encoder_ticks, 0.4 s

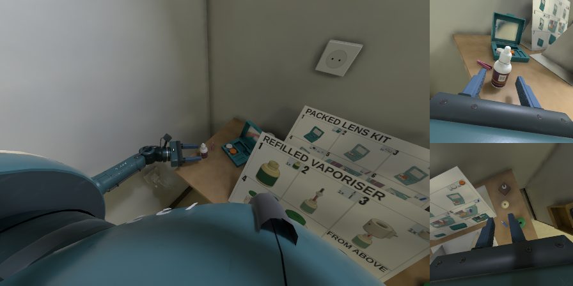R joints 77 113 -68 119 85 -79 -140, 318 -541 302, 32 -19 -93, -52 -85 0, 28. L joints 4 43 -23 82 -50 44 -101, 473 220 43, 52 -81 -25, -84 -54 -1, 60. Torso joints 454. Base. Head 17 49. Camera 104 23 579, 63 19 -75, 29 -96 0
2920,3328,1277,3403,3018,1149,458,28,2095,2536,1782,2984,1479,2543,902,60,454,0,0,2048,2242,2604

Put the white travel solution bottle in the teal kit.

2920,3328,1277,3403,3018,1150,458,28,2127,2508,1756,2962,1458,2530,909,60,454,0,0,2048,2241,2604
